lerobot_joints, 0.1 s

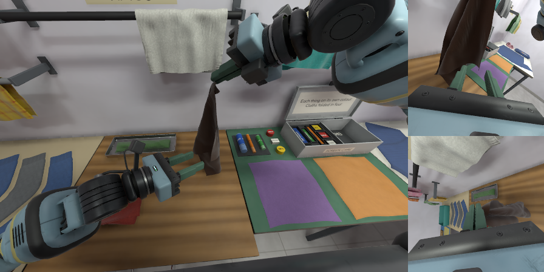R joints 119 42 -61 117 81 -68 79, 517 -67 1183, 53 62 -58, 18 -75 -63, 2. L joints 62 41 -54 139 31 -41 35, 417 1 995, 49 -84 -22, -83 -53 16, 41. Torso joints 406. Base. Head -5 45. Camera 194 -7 1314, 70 -6 -71, -9 -100 0
{"right_j1.pos": 118.5, "right_j2.pos": 42.4, "right_j3.pos": -60.8, "right_j4.pos": 117.1, "right_j5.pos": 80.7, "right_j6.pos": -67.7, "right_j7.pos": 79.5, "right_grip.pos": 1, "left_j1.pos": 61.8, "left_j2.pos": 41.0, "left_j3.pos": -53.6, "left_j4.pos": 139.2, "left_j5.pos": 31.0, "left_j6.pos": -41.1, "left_j7.pos": 35.4, "left_grip.pos": 38, "t1.pos": 406.4, "forward.pos": 0.0, "left.pos": 0.0, "turn_left.pos": 0.0, "pan.pos": -4.9, "tilt.pos": 45.1}

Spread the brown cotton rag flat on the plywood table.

{"right_j1.pos": 118.5, "right_j2.pos": 42.4, "right_j3.pos": -60.8, "right_j4.pos": 117.2, "right_j5.pos": 80.7, "right_j6.pos": -67.7, "right_j7.pos": 79.5, "right_grip.pos": 0, "left_j1.pos": 58.7, "left_j2.pos": 36.1, "left_j3.pos": -52.7, "left_j4.pos": 139.9, "left_j5.pos": 24.1, "left_j6.pos": -45.5, "left_j7.pos": 38.2, "left_grip.pos": 38, "t1.pos": 406.4, "forward.pos": 0.0, "left.pos": 0.0, "turn_left.pos": 0.0, "pan.pos": -4.9, "tilt.pos": 45.1}
